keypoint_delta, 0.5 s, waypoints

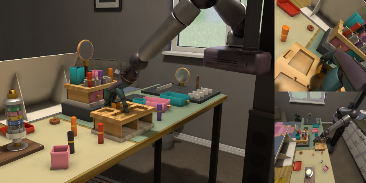R -86 378 1222, 3 100 -3, -79 4 61, 96, tips 15 -12 123, 21 104 124, 4 104 125, -13 105 122, -28 104 103. Base. Camera 452, 0 24 97, 100 -1 0

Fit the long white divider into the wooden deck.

R500448499t500500500i500500500m500500500r500500500l500500501 B500500500
